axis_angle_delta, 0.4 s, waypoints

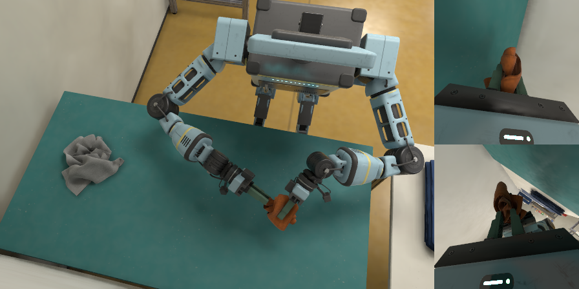R 561 -36 968, 42 90 -13, -66 20 -72, 17. L 597 26 951, 74 -43 -52, 52 -12 85, 19. Base. Camera 901 -79 2106, -40 -12 -91, -21 98 -4

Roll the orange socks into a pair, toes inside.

right position: 0.3 0.4 -0.1; rotation: -0.14 0.37 -0.92 0.1; gripper: 1.0
left position: 0.0 0.0 0.1; rotation: 0.30 0.36 -0.88 0.3; gripper: 1.1
base: 0.0 -0.1 0.0
